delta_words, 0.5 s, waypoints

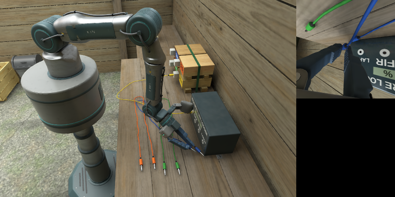R 166 751 542, 69 55 -48, 64 -13 76, 11. Camera 810, -3 65 76, 100 4 0

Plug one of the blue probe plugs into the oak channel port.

R left 9 up 37 away 104 ccw 33 close 11
